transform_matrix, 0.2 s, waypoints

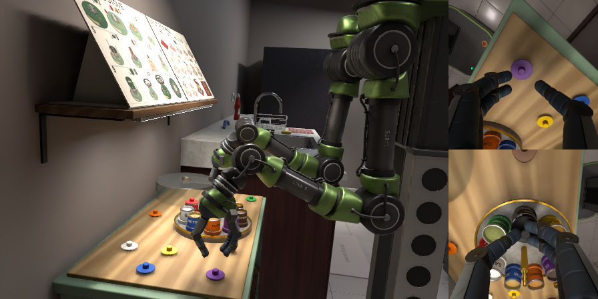R 474 -95 111, 0 0 -100, -100 9 0, 5, tips 0 -11 145, 12 10 147, -12 12 146. L 424 309 85, 0 0 -100, 86 51 0, 33, tips 0 26 145, 12 -25 146, -12 -24 147. Base. Camera 294 1088 477, 15 -97 -18, -99 -16 5
right matrix: -0.088 -0.996 -0.005 0.474 -0.996 0.088 -0.002 -0.095 0.002 0.005 -1.000 0.111; gripper: 0.005; thumb: 0.000 -0.011 0.145; index: 0.012 0.010 0.147; middle: -0.012 0.012 0.146
left matrix: -0.514 0.858 0.001 0.424 0.858 0.514 0.005 0.309 0.004 0.003 -1.000 0.085; gripper: 0.033; thumb: 0.000 0.026 0.145; index: 0.012 -0.025 0.146; middle: -0.012 -0.024 0.147
base: 0.000 0.000 0.000

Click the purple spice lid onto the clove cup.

right matrix: -0.088 -0.996 -0.005 0.475 -0.996 0.088 -0.003 -0.094 0.003 0.005 -1.000 0.109; gripper: 0.000; thumb: 0.000 -0.002 0.141; index: 0.012 0.003 0.144; middle: -0.012 0.004 0.143
left matrix: -0.515 0.857 0.001 0.423 0.857 0.515 0.005 0.309 0.003 0.004 -1.000 0.076; gripper: 0.025; thumb: 0.000 0.021 0.145; index: 0.012 -0.021 0.146; middle: -0.012 -0.019 0.147
